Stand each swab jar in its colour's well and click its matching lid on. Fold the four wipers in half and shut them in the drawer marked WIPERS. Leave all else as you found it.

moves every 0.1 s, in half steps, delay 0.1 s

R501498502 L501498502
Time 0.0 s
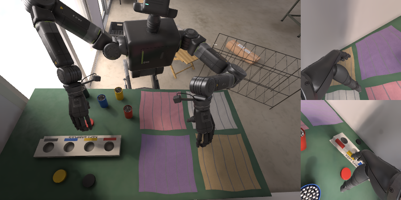C557 R435661326500600500527500404096t515488623i521606624m504606625r487607622l472604602e396568405 L558649305500600500474500596096t515512623i521394624m504394625r487393622l472396602e612628374

R502494503 L501492502
R502484503e485504506 L501482504e493500500
R501470504e473500510 L501468504497500500500e488494504
R500458503497500500500e466492507 L499458506e484482509
R498450504e469484505 L501450504e483472510
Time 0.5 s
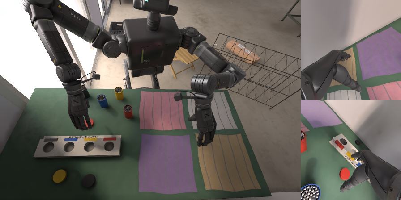C557 R435658326500600500527500404096t515488623i521606624m504606625r487607622l472604602e393569406 L558645305500600499474501596096t515512623i521394624m504394625r487393622l472396602e610627374

R500442503e473478507 L502444503e480466510
R501440502e477476506 L503442500e481462508
R504448502e481476501 L501450502e484462509
R503452500e480478500 L501454502e487462509
R501454502e482476498 L501456502e487462509
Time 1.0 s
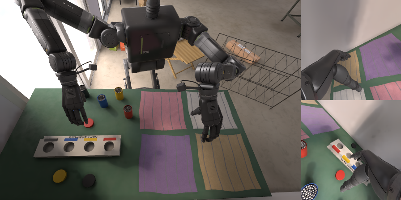C557 R435644326500600499526499404096t515488623i521606624m504606625r487607622l472604602e387563408 L557632306500600499474501596096t515512623i521394624m504394625r487393622l472396602e606618376

R501452502e483476500 L501452502e487460509
R502456503e484476499 L502456503e489462508
R501458502e486478498 L502458503e490464510
R501456502e486476498 L501458502e489464508
R501454502e486476498 L503456500e487462507
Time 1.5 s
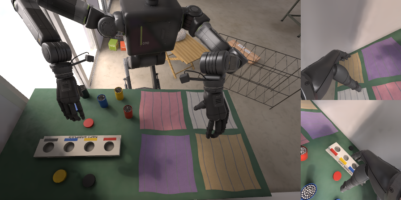C557 R435633326500600499526499404096t515488623i521606624m504606625r487607622l472604602e383557408 L557621306500600499474501596096t515512623i521394624m504394625r487393622l472396602e603609379

R503454500e488474497 L503456500e487460507
R503452500e489474498 L501454502e489460505
R501454502e489476498 L501454502e488462504
R501454502e489476498 L503454500e488462504
R501454502e490476497 L503456500e488464504
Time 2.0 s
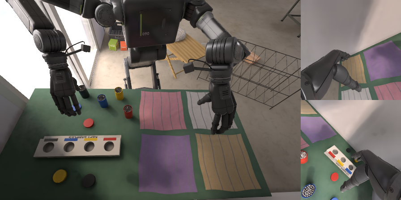C557 R435622326500600499526499404096t515488623i521606624m504606625r487607622l472604602e380551407 L558610306500600499474501596096t515512623i521394624m504394625r487393622l472396602e600599380

R503452500501500502500e490476497 L501456502501500502500e487466502
R503456500e490478497 L501458502e486468500
R504464502e490482497 L501464502e487474502
R502472503e490486497 L503474500e487482502
R501484502e492496499 L503486500e487496502
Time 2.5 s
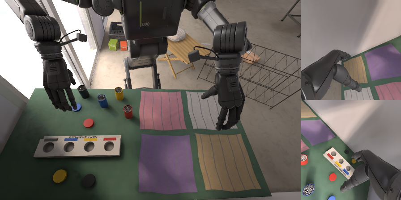C557 R435612326500600500526500404096t515488623i521606624m504606625r487607622l472604602e378545406 L557600305500600500474500596096t515512623i521394624m504394625r487393622l472396602e597591381

Re494504499 Le490504500
hold
hold
hold
hold
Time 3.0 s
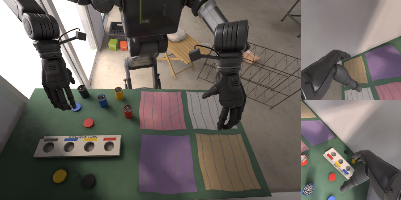C557 R435612325500600500526500404096t515488623i521606624m504606625r487607622l472604602e376546406 L558599305500600500474500596096t515512623i521394624m504394625r487393622l472396602e596591381

R502496503 L502496503
Rr500498500
Ri501500500m501500500r500475500l501490505
Ri502500500m502500500r501445484l504460505
Ri502500500r502442458l507438483
Rr502465448l506450456
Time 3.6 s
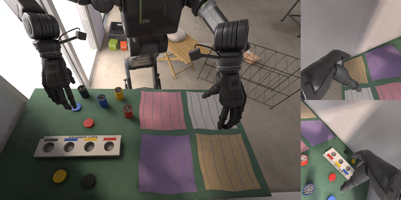C557 R435611326500600500526500404096t515488623i523605624m505606625r488561613l475574609e377545406 L558599305500600500474500596096t515512623i521394624m504394625r487393622l472396602e596591381

Rr501489468l503479457
Rl500499478
Rr501500498l500501494
R504498502t500503501i500494501m500497500r500501495l500500496
R510500503500498500500t500509501i500488501m500491500
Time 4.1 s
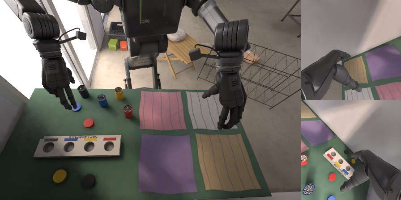C557 R435611326500600500526500404096t515488623i523605624m506606625r490540570l479539563e377545406 L558599305500600500474500596096t515512623i521394624m504394625r487393622l472396602e596591381

R517506507500496500500t500512501i500486501m500488500
R530514511500494500500t500512500i501495500m500488500
R544520513500492500500t500504500i501496500m500495500
R552522514500490500500t500504500m501496500
R553524516500490500500t500509500i500496500m500496500r500500499l500501499e496570466
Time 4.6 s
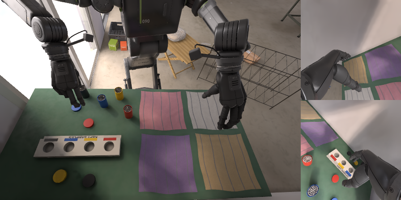C557 R441615327500600500531500405075t515502624i524591626m506592625r490540566l478539560e376550403 L558599305500600500474500596096t515512623i521394624m504394625r487393622l472396602e596591381

R550524516500490500500t500502500i500499500m500498500r501500500l501500500e498564470
R546522514499492498500e505524472
R543520511500492500500r500500501
R543516511500492500500t500499500
R545518515500490500500 L502498503
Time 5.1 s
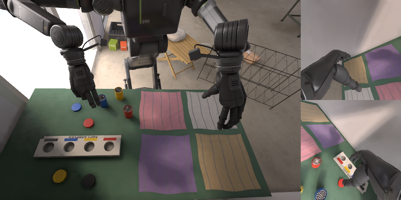C557 R452621330500600500538500408070t515504624i524589626m506589625r490540566l479539560e377558395 L557599305500600500474500596096t515512623i521394624m504394625r487393622l472396602e596591381

R556526517500490500500
R568534520500486500500
R580542522500484500500
R583544524499482498500e567478418
R575552523500484497500
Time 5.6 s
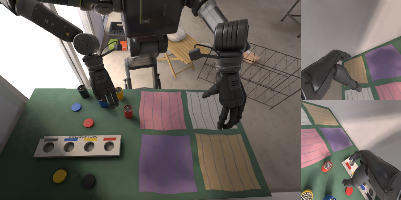C557 R468629334499600500548500412070t515504624i524589626m506590625r490540566l479539560e388545380 L558599305500600500474500596096t515512623i521394624m504394625r487393622l472396602e596591381

R561558520500486497500
R543560516499490498500e547530442
R528554512499492498500e539522455
R517540507e531512468
R511526505500498500500e522506479
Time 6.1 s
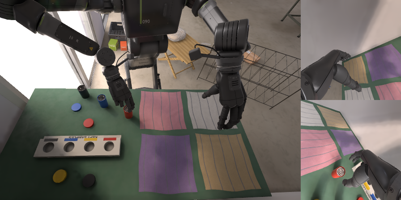C557 R481643338500600500557500418070t515504624i524589626m506590625r490540566l479539560e402548363 L558599305500600500474500596096t515512623i521394624m504394625r487393622l472396602e596591381

R505512504
R502502503
hold
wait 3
R502496503
hold
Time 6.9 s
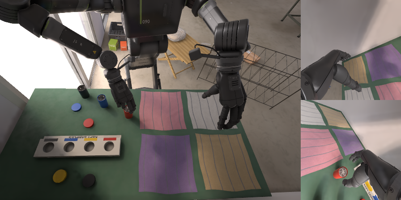C557 R482646338500600500557500418070t515504624i524589626m506590625r490540566l479539560e405549360 L558599305500600500474500596096t515512623i521394624m504394625r487393622l472396602e596591381

R502496503500498500500
hold
hold
R501500502
R501506502e510496493
R501514502e516500488
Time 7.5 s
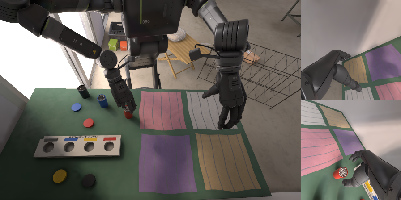C557 R482646338500600500558500418070t515504624i524589626m506590625r490540566l479539560e405549360 L558599305500600500474500596096t515512623i521394624m504394625r487393622l472396602e596591381

R501522502e515508487
R500534503e514522485
R498542501e519524482
R498546501e542508473
R500544500498502501500e568488464
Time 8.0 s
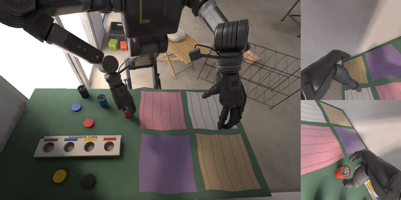C557 R481653338500600500558500418070t515504624i524589626m506590625r490540566l479539560e408552357 L558599305500600500474500596096t515512623i521394624m504394625r487393622l472396602e596591381

R503538500e579478463
R502528499e573482472
R500518500e558484481
R498510501e536490489
R500504503e520496493
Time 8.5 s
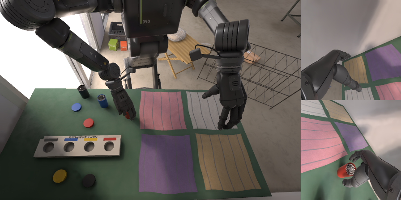C557 R481662337500600500557500418070t515504624i524589626m506590625r490540566l479539560e425549350 L558599305500600500474500596096t515512623i521394624m504394625r487393622l472396602e596591381

hold
hold
hold
Rt500503500i500498500m500497500
Rt500505500i500496500m500495500
Ri500496500m500495500
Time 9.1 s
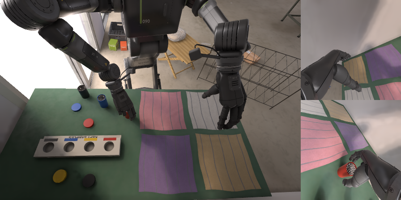C557 R481663337500600500557500418067t515506624i524588626m506588625r490540566l479539560e427548349 L558599305500600500474500596096t515512623i521394624m504394625r487393622l472396602e596591381

Rt500504500i500496500m500495500
Rt500504500i500495500m500495500
Rt500504500i500495500m500495500
Rt500504500i500495500m500495500
Rt500504500i500495500m500495500
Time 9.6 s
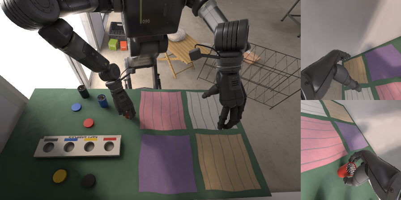C557 R481663337500600500557500418053t515512624i524580626m506580625r490540566l479539560e427548349 L558599305500600500474500596096t515512623i521394624m504394625r487393622l472396602e596591381

Rt500504500i500495500m500495500
Rt500504500i500494500m500495500
Rt500504500i500494500m500495500
Rt500504500i500494500m500495500
Rt500499500i500499500m500495500
